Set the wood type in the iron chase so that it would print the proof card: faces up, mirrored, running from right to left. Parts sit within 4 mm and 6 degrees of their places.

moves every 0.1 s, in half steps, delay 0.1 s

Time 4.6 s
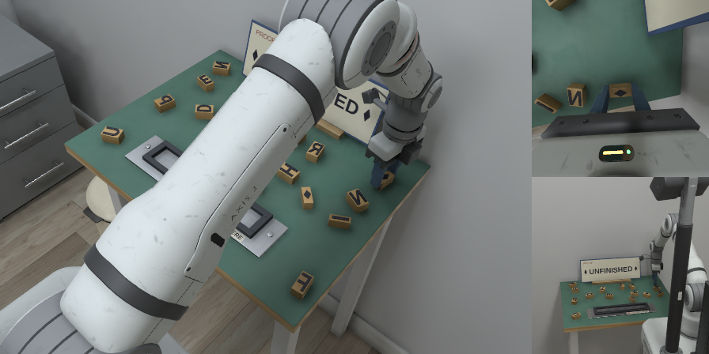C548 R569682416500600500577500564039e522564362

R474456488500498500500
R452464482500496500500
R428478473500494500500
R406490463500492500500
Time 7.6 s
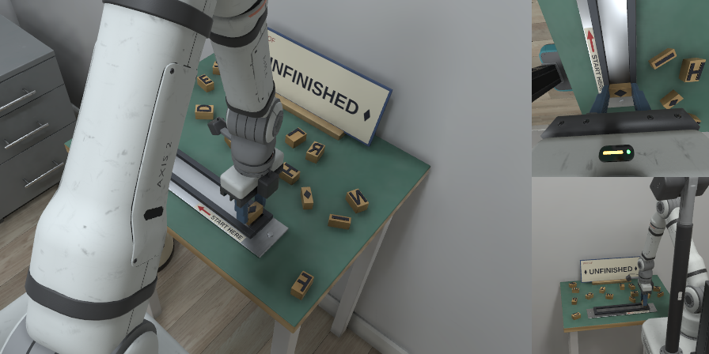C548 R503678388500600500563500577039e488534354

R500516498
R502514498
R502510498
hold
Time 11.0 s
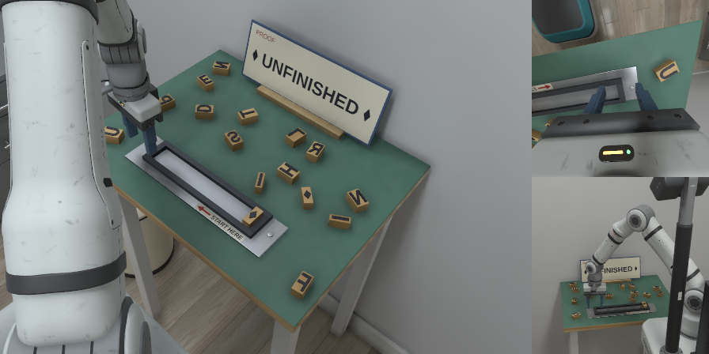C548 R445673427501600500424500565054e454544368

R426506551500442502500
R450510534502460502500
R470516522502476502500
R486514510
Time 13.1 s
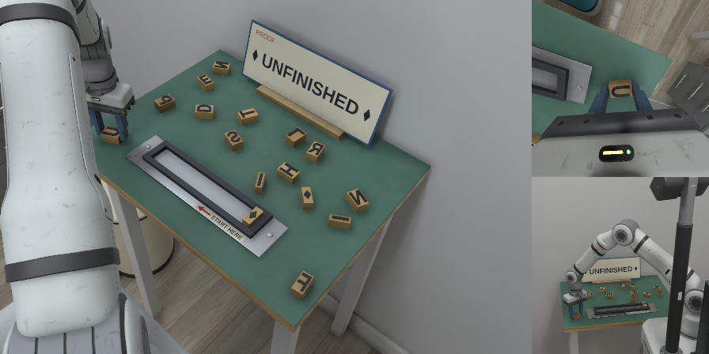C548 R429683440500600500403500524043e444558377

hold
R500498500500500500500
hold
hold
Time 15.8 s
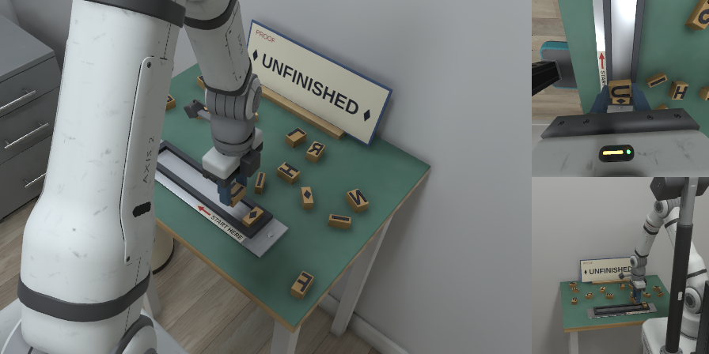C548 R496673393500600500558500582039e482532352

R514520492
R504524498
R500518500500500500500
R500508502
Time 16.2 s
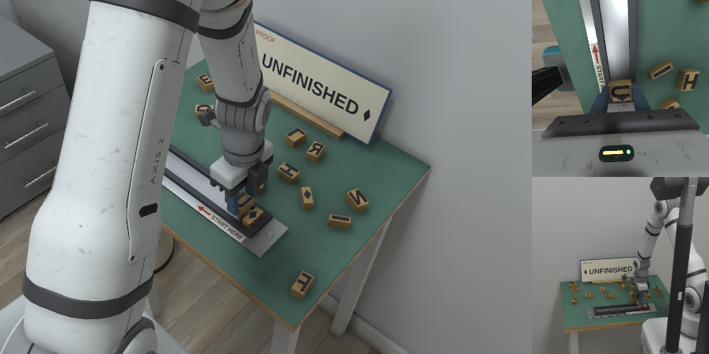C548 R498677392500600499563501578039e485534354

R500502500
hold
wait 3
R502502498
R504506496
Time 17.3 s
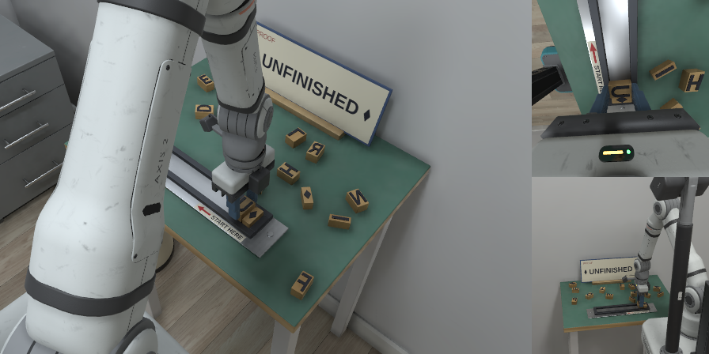C548 R499679391500600500563501578039e486536356

R502508498
R502504498
hold
hold
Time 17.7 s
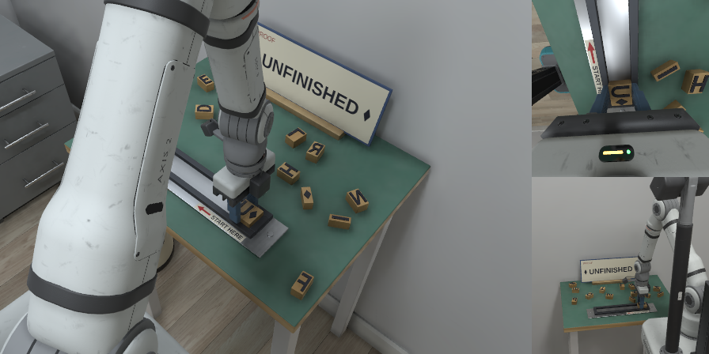C548 R499681391500600500563500578039e487537358

R500500498500502500515
hold
hold
hold
R500500500
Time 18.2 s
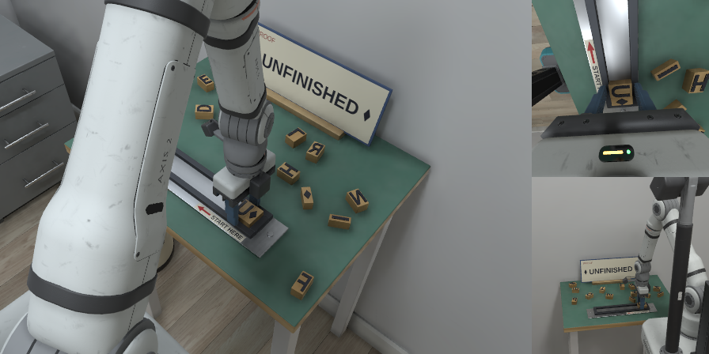C548 R500681391500600500564500577054e487537357

hold
hold
R500486500
R502470500500498500500
R512462502500492500500
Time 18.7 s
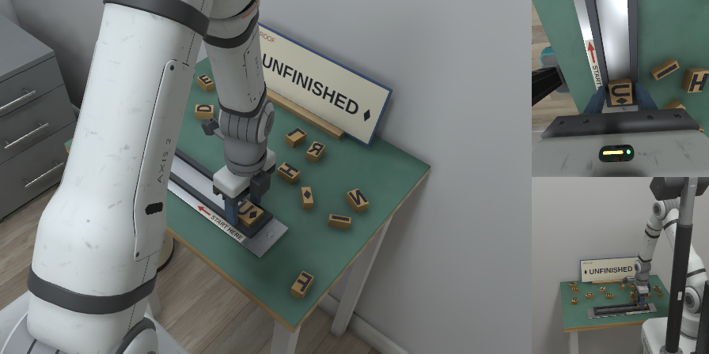C548 R500680391500600500564500577054e487536357

R526466504502484500500
R548476508500472500500
R570484513500460500500
R592494517500446498500
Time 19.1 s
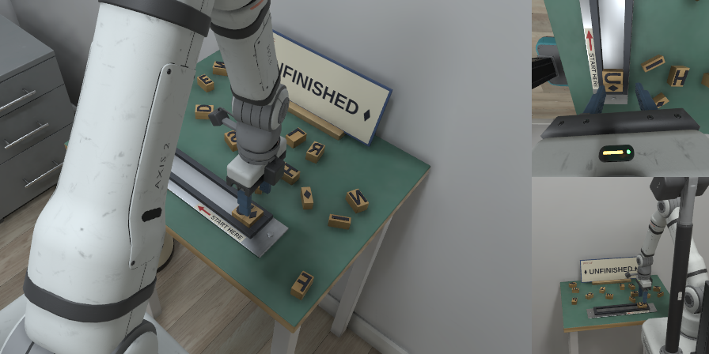C548 R506674392500600500552500585054e488533352

R606498521500438498500
R612500521500432500500
R614500521500432500500
R614500521500432498500
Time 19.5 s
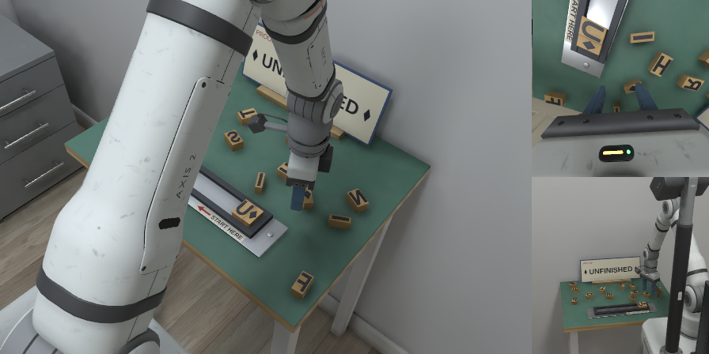C548 R527673396499600500511500599054e498537352

R610500521500432498500
R596500519500440498500
R578504515500452498500
R552510508500468498500
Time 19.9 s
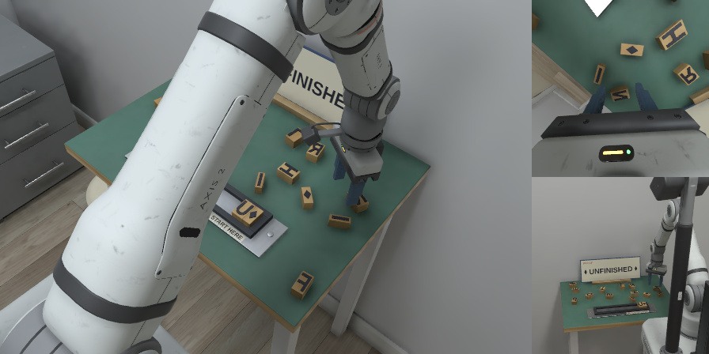C548 R548674400500600500468500595054e510544353

R532516504500482500500
R514514502500492500500
R504508502
R498504500
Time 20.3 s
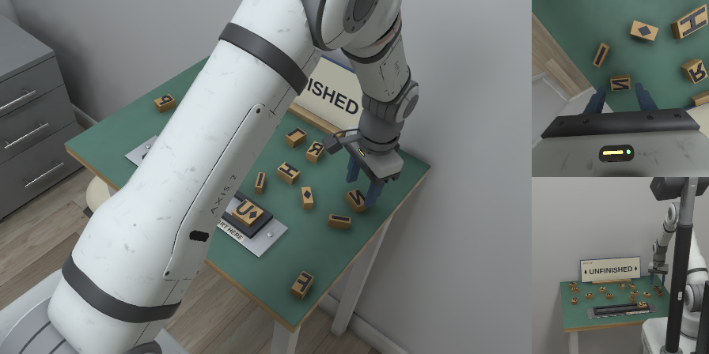C548 R554676401500600500457500590054e514548354

hold
hold
R500500500
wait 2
R500510500
R500520500
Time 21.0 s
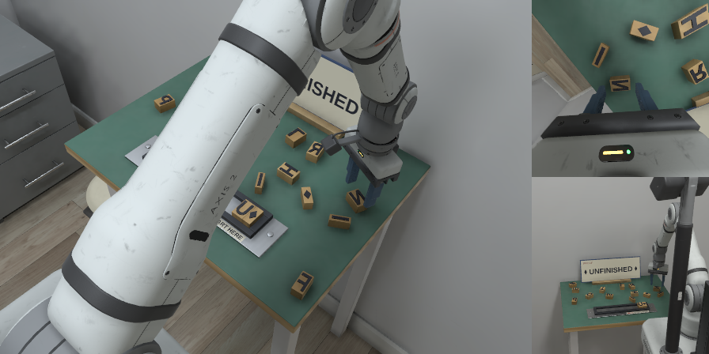C548 R554677401500600500457500590054e514548355

R500528500
R500526500500500500489
R500518498
R500508500
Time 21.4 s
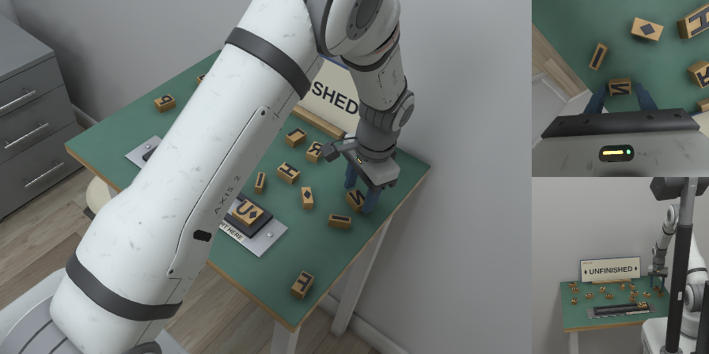C548 R554682401500600500457500590054e516551356

R500502500
hold
R500500500500500500487
hold
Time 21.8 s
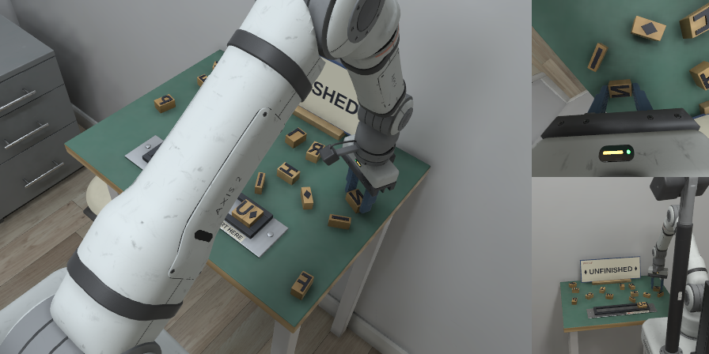C548 R554683401500600500457500590043e516552357

hold
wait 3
R500484500
R498466498
R488454498500506500500
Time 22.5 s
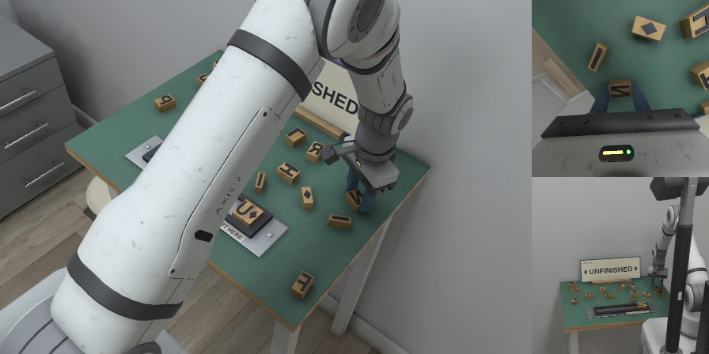C548 R554682401500600500457500590039e516552357

R472454496500514500500
R446464496500528500500
R422476493500540500500
R398490491500554500500
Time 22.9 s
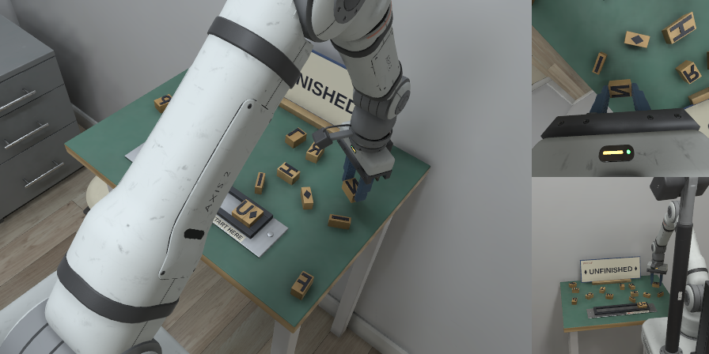C548 R549673401500600500466500594039e511545353

R382496491500562500500
R374500489500568502500
R372500489500568502500
R372500489500568502500
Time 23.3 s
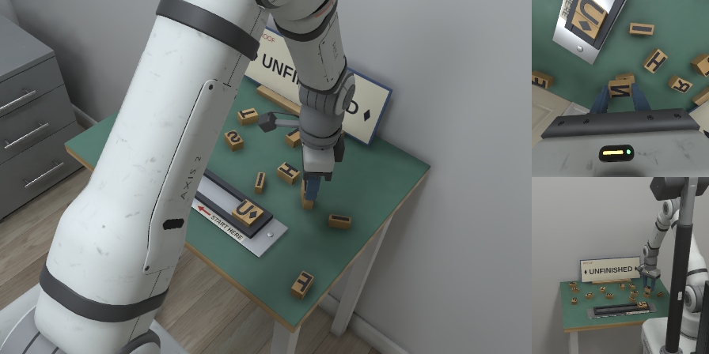C548 R526672399500600500506500600039e499538353

R376500489500568500500
R392500491500560500500
R412504491500548502500
R442508496500532502500
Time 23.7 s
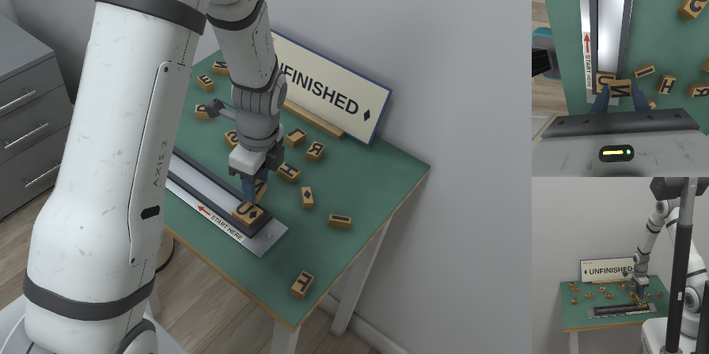C548 R502672397501600500550500587039e486533353

R464514498500520502500
R484520498
R494524500
R500518500502500500500
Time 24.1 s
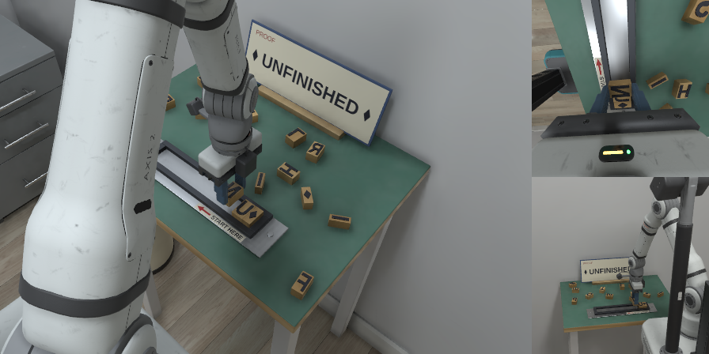C548 R493675396500600499563500577039e482534355

R500510500
hold
hold
hold
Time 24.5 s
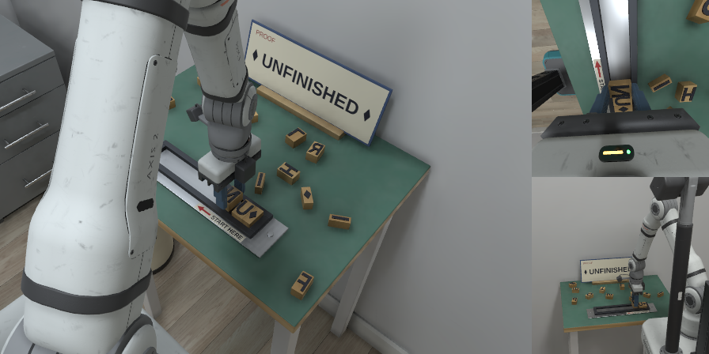C548 R493677396500600500563500577039e482535357

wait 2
R504502500
R508504498
R508510498
R502514498
R500516500
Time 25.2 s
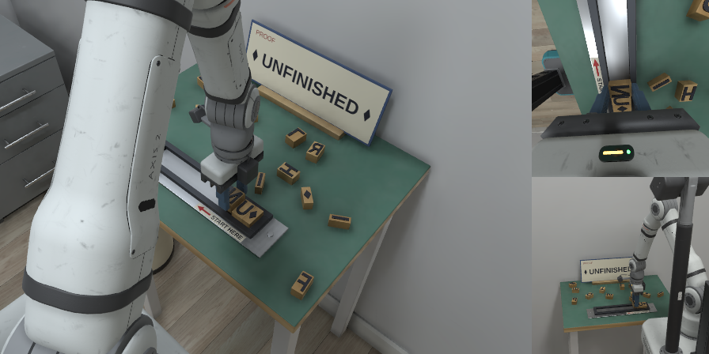C548 R494678396500600500563500577039e483536357

R502516500
R504510498
hold
hold
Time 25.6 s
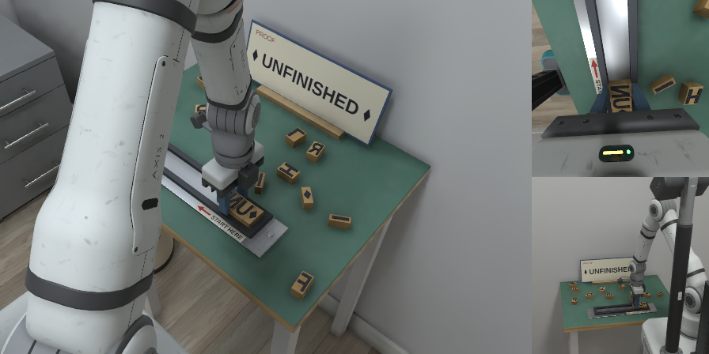C548 R495681395500600500563500577039e484537359

hold
R502500500500500500515
hold
hold
hold
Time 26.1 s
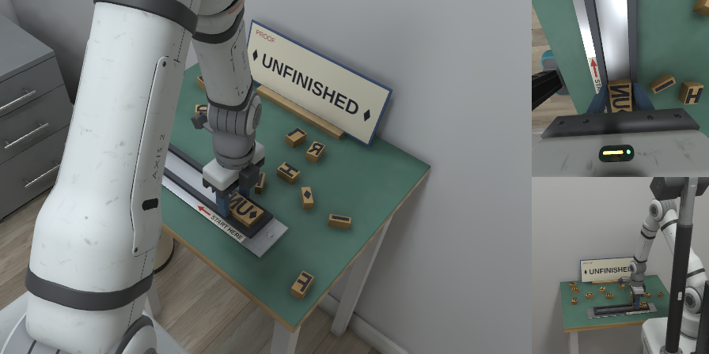C548 R495681395500600500563500577051e484538359

hold
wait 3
R498486498
R500472498
R508464490
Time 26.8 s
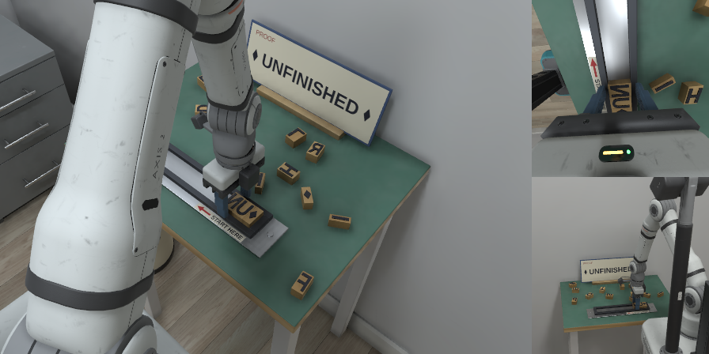C548 R495681395500600500563500577054e484537359

R518466476500498500500
R534476454500496500500
R549484434500494500500
R567494413498492500500
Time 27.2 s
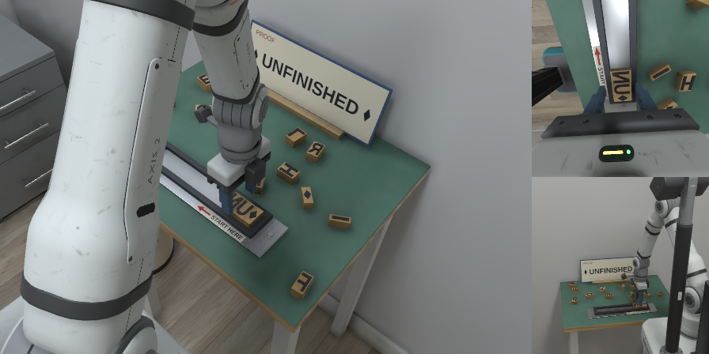C548 R498674391500600501562500578054e485532352

R577498401498490500500
R581500393500490498500
R579500395500490498500
R569502407498492498500
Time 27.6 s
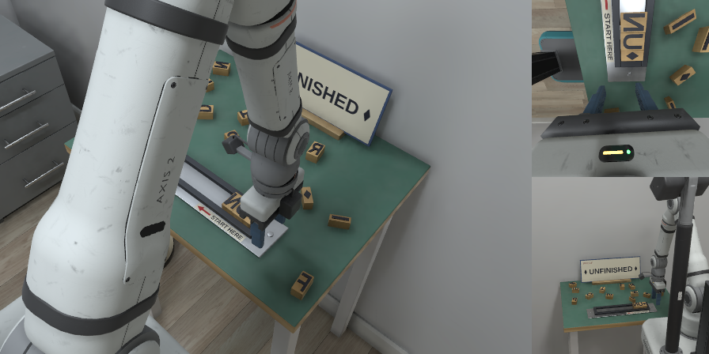C548 R512673372500600500557500582054e494529342

R557504424498494500500
R540512450
R524516468500496500500
R510516486
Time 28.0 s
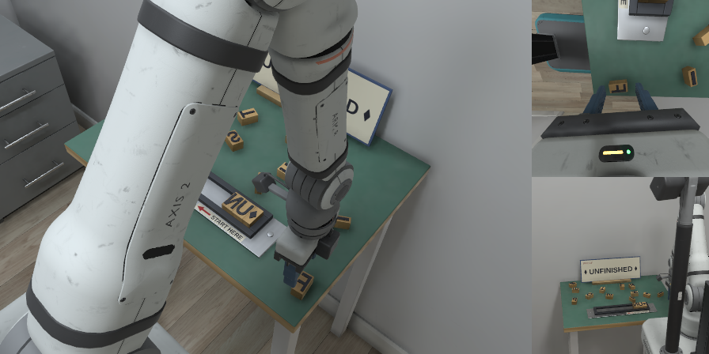C548 R524674356499600500554500584054e502528334

R504510496
hold
hold
hold
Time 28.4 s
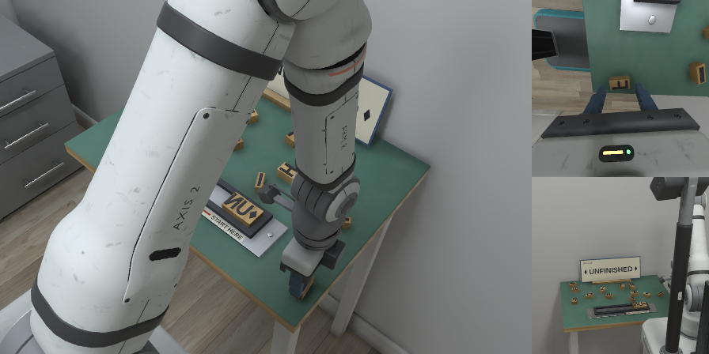C548 R525677355499600500553500585054e505529335

hold
hold
R496510500
R494520500
R494526500
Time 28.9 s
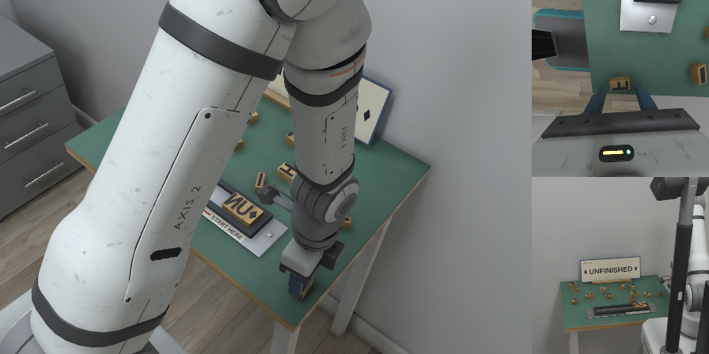C548 R525678355500600500553500585054e505530335

R498524500500500500489
R500518498
R500510500
R500504500
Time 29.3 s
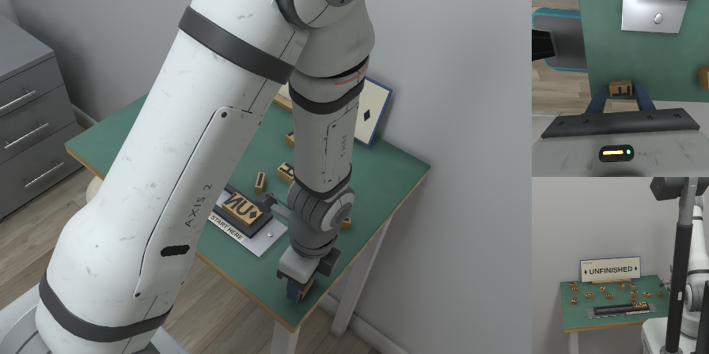C548 R525682355500600500553500585045e508533338

hold
R500500500500500498487
hold
R500500500500500500500
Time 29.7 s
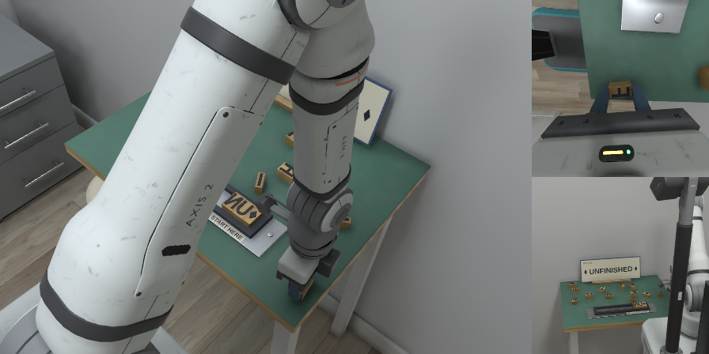C548 R525682355500600500553500585039e509533339

hold
hold
hold
R500484500
